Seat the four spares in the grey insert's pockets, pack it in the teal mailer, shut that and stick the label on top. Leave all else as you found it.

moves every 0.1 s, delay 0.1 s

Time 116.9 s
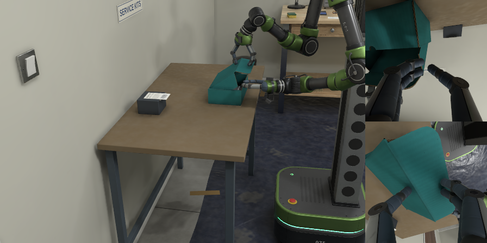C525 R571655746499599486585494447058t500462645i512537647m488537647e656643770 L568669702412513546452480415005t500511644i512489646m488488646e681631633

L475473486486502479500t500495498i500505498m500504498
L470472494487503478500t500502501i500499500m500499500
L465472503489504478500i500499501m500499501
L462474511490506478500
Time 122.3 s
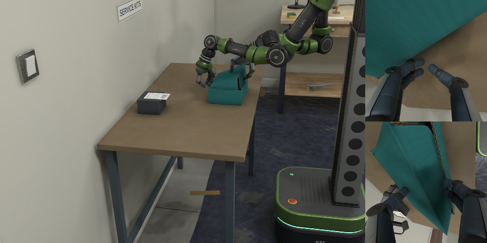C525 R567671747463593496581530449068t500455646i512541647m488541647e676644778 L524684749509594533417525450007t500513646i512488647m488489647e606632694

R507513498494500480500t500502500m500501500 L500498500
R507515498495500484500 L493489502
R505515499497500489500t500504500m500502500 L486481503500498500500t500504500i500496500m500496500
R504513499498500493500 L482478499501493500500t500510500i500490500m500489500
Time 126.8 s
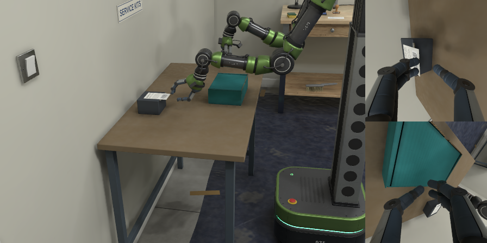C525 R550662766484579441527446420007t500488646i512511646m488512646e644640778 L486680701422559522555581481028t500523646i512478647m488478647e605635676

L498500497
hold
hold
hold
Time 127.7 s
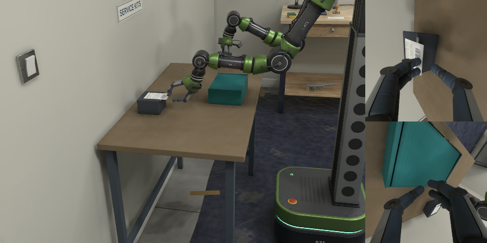C525 R550662766484579441527446420007t500488646i512511646m488512646e644640778 L481680702420557520556582486020t500519646i512482647m488482647e601632677

L482498506501500500500t500496499i500503499m500503499
Lt500494498i500505499m500505499
L495499502t500500501i500501500m500501500
Lt500502501
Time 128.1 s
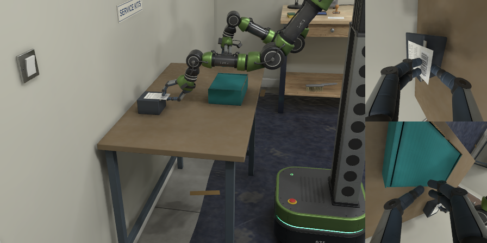C525 R550662767484579441527446420007t500488646i512511646m488512646e644640778 L475680704421557520556582487014t500515645i512484646m488485646e594628679

Lt500499501i500502501m500502501
Lt500495500i500504500m500504500
hold
Lt500495500i500505500m500505500
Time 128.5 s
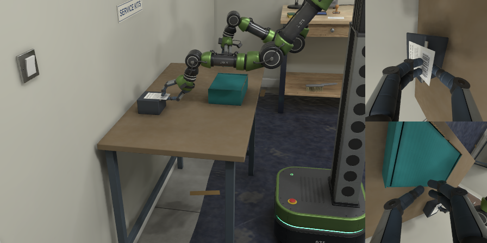C525 R550662766484579441527446420007t500488646i512511646m488512646e644640778 L474680704421557520556582487008t500513645i512487646m488487646e594628679

Lt500495500i500504500m500504500
Lt500495500i500504500m500504500
Lt500496500i500505500m500502500
Lt500497498i500503499m500503499
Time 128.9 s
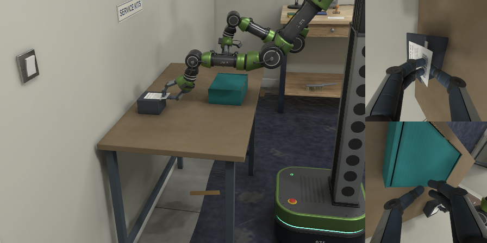C525 R550662766484579441527446420007t500488646i512511646m488512646e644640778 L474680704420557520556582487001t500508646i512490647m488490647e594628679

Lt500493496i500506497m500506497
Lt500490494i500508496m500509496
hold
hold
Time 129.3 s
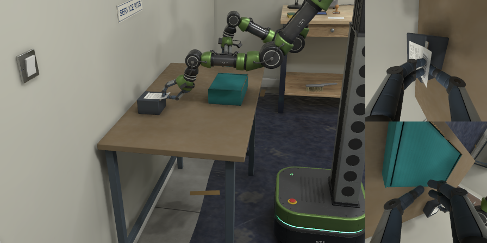C525 R550662767484579441527446420007t500488646i512511646m488512646e644640778 L474680704420557520556582487000t500507645i512491646m488491646e594628679

hold
L500493500t500492497
L499486500
L497478500t500493497
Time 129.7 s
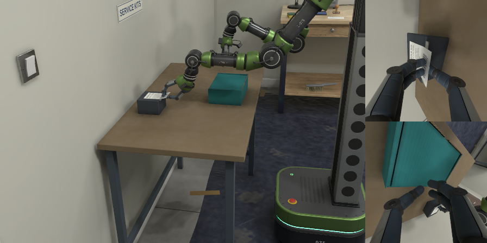C525 R550662767484579441527446420007t500488646i512511646m488512646e644640778 L474679704420557520556582487000t500506644i512492646m488491646e593627679

L496474501t500493497i500508497m500508497
L494470501
L493468501
L493464502
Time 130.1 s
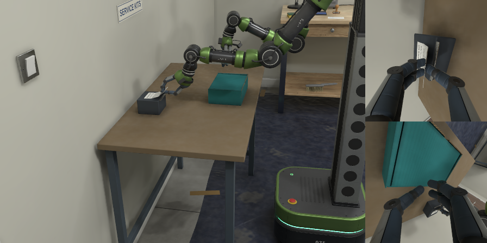C525 R550662767484579441527446420007t500488646i512511646m488512646e644640778 L473673704421557520556582487000t500505644i512492646m488492646e592627679

L496462502
L508464507
L522469513
L540480521500501500500
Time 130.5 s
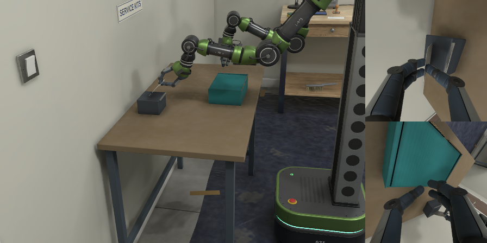C525 R550662766484579441527446420007t500488646i512511646m488512646e644640778 L471662705420557520556582487000t500505644i512492646m488492646e590625680

L553488527
L561495532
L564497533
L566499534
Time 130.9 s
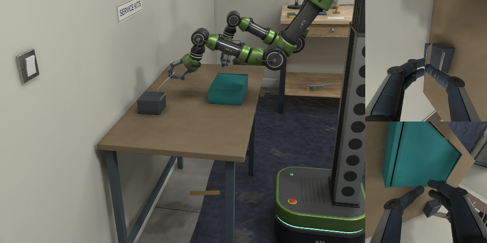C525 R550662766484579441527446420007t500488646i512511646m488512646e644640778 L487657714421557520556582486000t500505644i512492646m488492646e604633682

L566499534500501500500
L566499534
L566499534
L567499534500501500500
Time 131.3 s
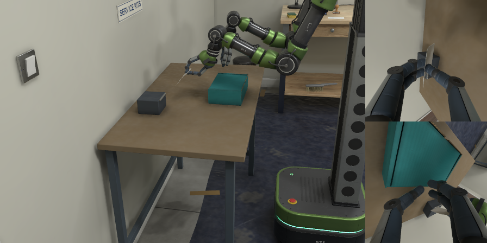C525 R550662767484579441527446420007t500488646i512511646m488512646e644640778 L505657723421557521556582486000t500505644i512492646m488492646e615638682

L567499534t500494497i500508496m500508496
L567499534
L566499534500501500500
L564500533
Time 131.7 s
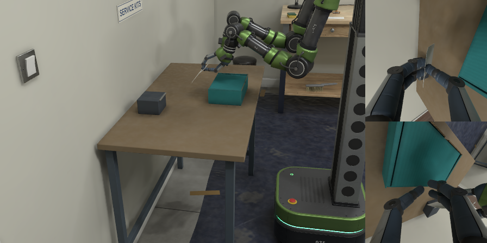C525 R550662767484579441527446420007t500488646i512511646m488512646e644640778 L528657735421557521555582485000t500506644i512493646m488493646e630642680

L560500530
L550499525
L538499519
L524499511
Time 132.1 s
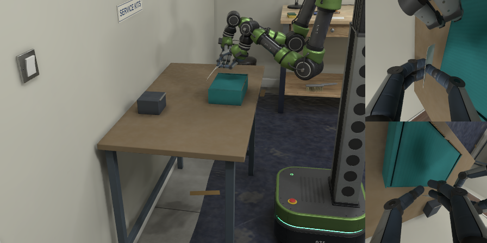C525 R550662767484579441527446420007t500488646i512511646m488512646e644640778 L544657744421557521555582485000t500506644i512493646m488493646e636643679

hold
hold
hold
hold
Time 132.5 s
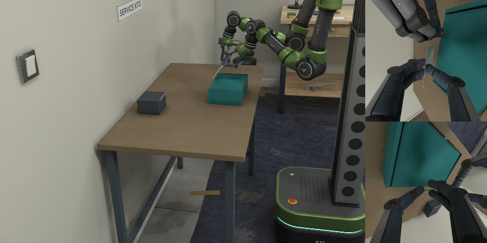C525 R550662767484579441527446420007t500488646i512511646m488512646e643640778 L550656747421557522555582485000t500506644i512493646m488493646e638644678

L501500500
R501500499
Re500496500 Le501496498
Re502493500 Le502493497
R501500500e503489500 Le503489496
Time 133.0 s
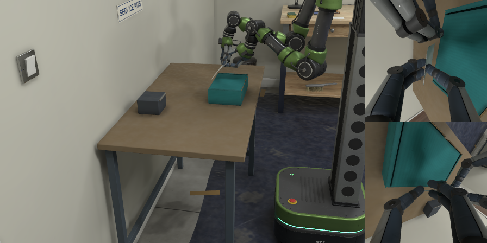C525 R550662767484579441527446420007t500488646i512511646m488512646e644640778 L550657747421557522555582485000t500506644i512493646m488493646e638644678

Re504486500 Le504485495
Re505483500 Le505482495
Re506480500 L501500500e505479494
Re506478500 Le505477494
